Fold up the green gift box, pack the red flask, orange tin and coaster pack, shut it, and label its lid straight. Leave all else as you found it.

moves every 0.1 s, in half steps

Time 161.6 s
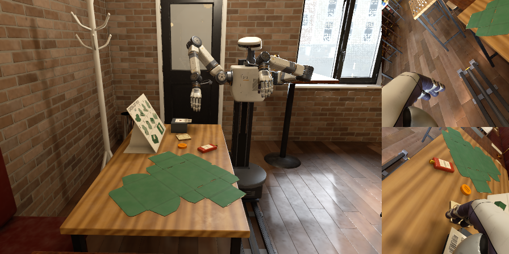C519 R509615688500600500499500400096t515488623i521606624m504606625r487607622l472604602e501507768 L603576625500600500501500600096t515512623i521394624m504394625r487393622l472396602e682551668

hold
R500496500 L500496500
R500490500e500490500 L500490500e500490500
R500478500e496480502 L500478500e500478500
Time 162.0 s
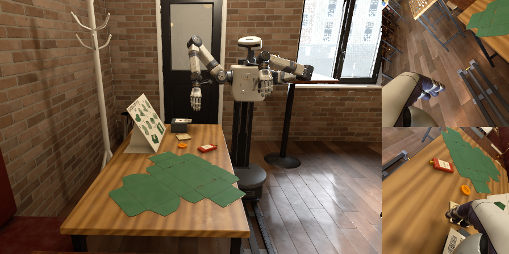C519 R509613688500600500499500400096t515488623i521606624m504606625r487607622l472604602e502506768 L603575625500600500501500600096t515512623i521394624m504394625r487393622l472396602e682550668

R500468500e494470501 L500468500e500466500
R500458500e504456498 L500458500e500458500
R500450500e518442493 L500450500e499454502
R500448500e518442493 L500450500e499454502
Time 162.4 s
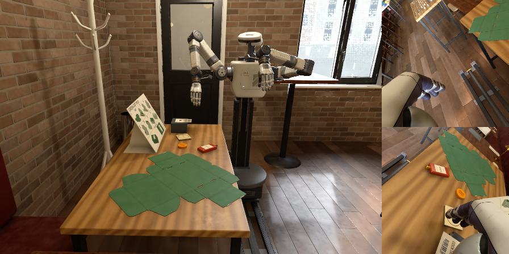C519 R509604688500600500499500400096t515488623i521606624m504606625r487607622l472604602e503497767 L603565625500600500501500600096t515512623i521394624m504394625r487393622l472396602e682542668

R500452500e510450497 L502454501e500456500
R500456500e503456500 L500456500e500458500
R499460502e496462502 L500458500e500460500
R500460500e494462501 L500460500e500458500
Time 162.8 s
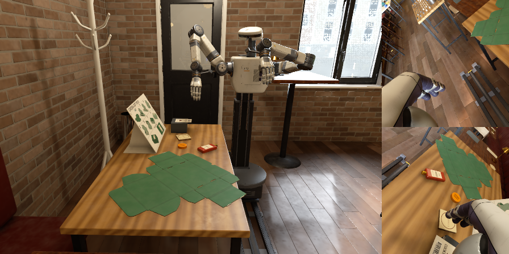C519 R509595688500600500499500400096t515488623i521606624m504606625r487607622l472604602e504487767 L603556625500600500501500600096t515512623i521394624m504394625r487393622l472396602e682533668

R500458500e498458499 L500460500e500458500
R500456500e501456498 L500456500e500456500
R500456500e503456500 L500456500e500456500
R500460500e497460500 L500458500e500458500
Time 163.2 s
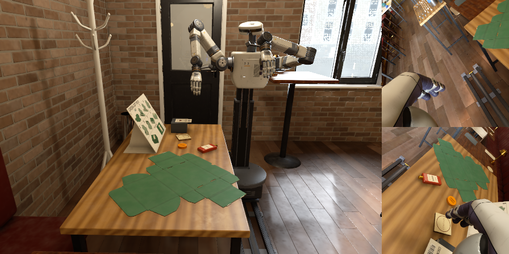C519 R509585688500600500499500400096t515488623i521606624m504606625r487607622l472604602e505477767 L603547625500600500501500600096t515512623i521394624m504394625r487393622l472396602e682524668

R500460500e497460500 L500460500e500460500
R500458500e497460500 L500458500e500458500
R500458500e496460502 L500460500e500458500
R500458500e496460502 L500458500e500458500
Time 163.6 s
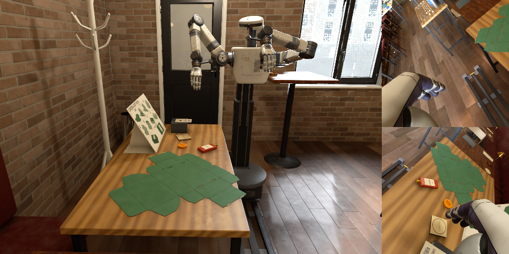C519 R509577688500600500499500400096t515488623i521606624m504606625r487607622l472604602e504469767 L603538625500600500501500600096t515512623i521394624m504394625r487393622l472396602e682515668

R500456500e503456500 L500456500e500456500
R500458500e501458498 L500458500e500458500
R500460500e497460500 L500460500e500460500
R500462500e490466503 L500462500e500460500
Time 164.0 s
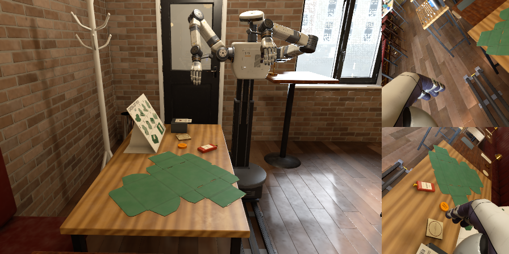C519 R509568688500600500499500400096t515488623i521606624m504606625r487607622l472604602e504460767 L603529625500600500501500600096t515512623i521394624m504394625r487393622l472396602e682506668

R500468500e480476507 L500468500e503462500
R500480500e481486506 L500480500e503474500
R500490500e490494503 L500490500
Re500496500
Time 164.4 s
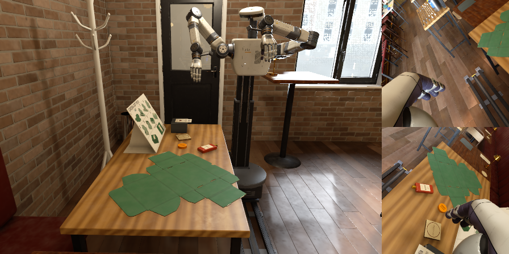C519 R509564688500600500498500400096t515488623i521606624m504606625r487607622l472604602e501456768 L603525626500600500501500600096t515512623i521394624m504394625r487393622l472396602e682500668

hold
hold
L500498500
hold
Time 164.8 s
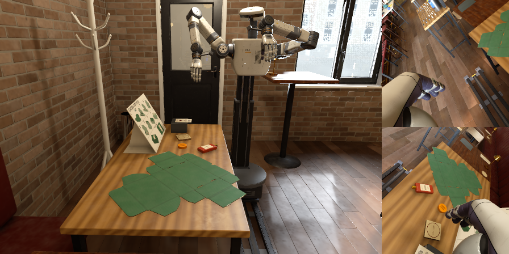C519 R509564688500600500499500400096t515488623i521606624m504606625r487607622l472604602e501456768 L603525625500600500501500600096t515512623i521394624m504394625r487393622l472396602e682500668

B501500499
B503500496
B507500493
B510500490
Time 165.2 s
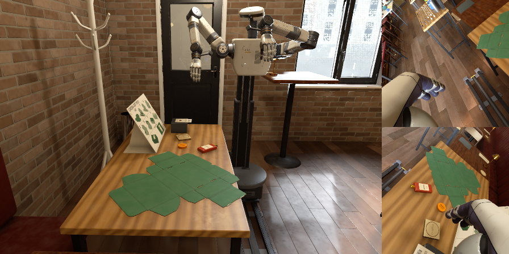C519 R508564688500600500497500400096t515488623i521606624m504606625r487607622l472604602e501456768 L601525624500600500503500600096t515512623i521394624m504394625r487393622l472396602e681500666

B513500487
B516500484
B519501481
B522501478
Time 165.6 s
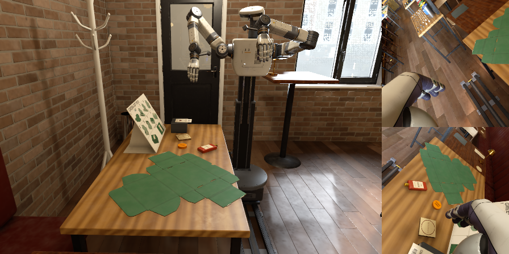C519 R504564686500600500492500400096t515488623i521606624m504606625r487607622l472604602e501456766 L594525617500600500508500600096t515512623i521394624m504394625r487393622l472396602e676500656

B526501475
B529503472
B532504469
B536504467
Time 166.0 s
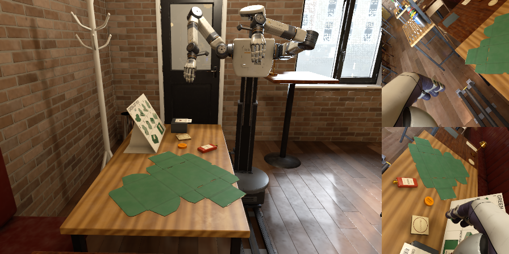C519 R498564683500600500483500401096t515488623i521606624m504606625r487607622l472604602e502456763 L581525606500600500517500599096t515512623i521394624m504394625r487393622l472396602e667500639

B539505464
B542507462
B545509459
B549511457
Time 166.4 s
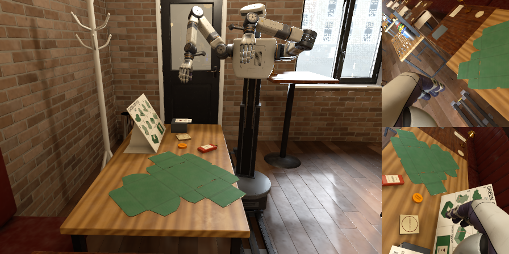C519 R491564678500600500472500404096t515488623i521606624m504606625r487607622l472604602e504456758 L565525592500600500528500596096t515512623i521394624m504394625r487393622l472396602e654500615

B551513455
B553516454
B556519452
B559522450
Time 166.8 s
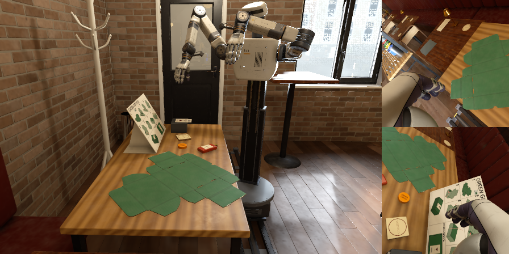C519 R485564670500600500459500409096t515488623i521606624m504606625r487607622l472604602e509456748 L546525575500600500541500591096t515512623i521394624m504394625r487393622l472396602e638500586

B560525448
B562529447
B562532446
B563535445
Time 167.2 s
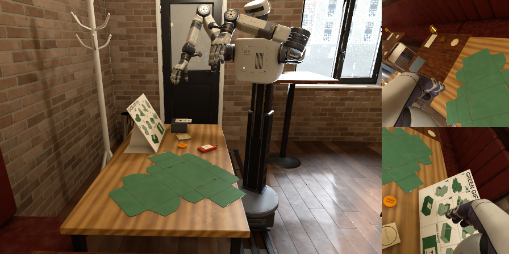C519 R481564661500600500445500417096t515488623i521606624m504606625r487607622l472604602e516456735 L526525557500600500555500583096t515512623i521394624m504394625r487393622l472396602e618500554

B563538443
B562542443
B560545443
B559548444
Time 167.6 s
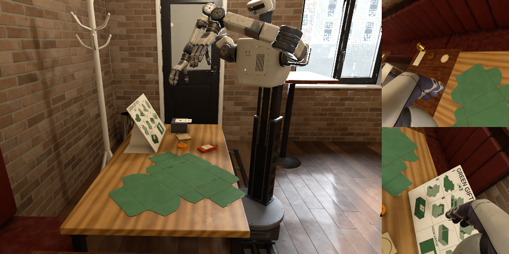C519 R480564651500600500431500428096t515488623i521606624m504606625r487607622l472604602e527456718 L507525541500600500569499573096t515512623i521394624m504394625r487393622l472396602e596500523

B557551444
B555553443
B552555442
B549556443
